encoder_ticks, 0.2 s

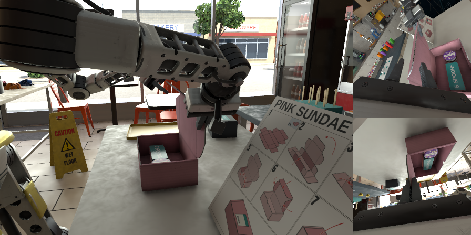R joints 81 35 -91 60 130 -67 -77, 566 -132 185, -1 69 -72, -100 0 2, 2. L joints 33 36 -23 98 91 -58 82, 530 108 258, 39 -85 -34, -64 1 -77, 40. Torso joints 449. Base. Camera 384 -688 357, 20 95 -25, 98 -21 -2
2968,2449,1016,2729,3528,1287,1169,2,2424,2457,1783,3165,3087,1389,2985,40,449,0,0,2048

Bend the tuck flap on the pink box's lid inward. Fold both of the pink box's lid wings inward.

2968,2449,1016,2728,3528,1286,1169,0,2380,2504,1844,3187,3158,1363,2875,40,449,0,0,2048
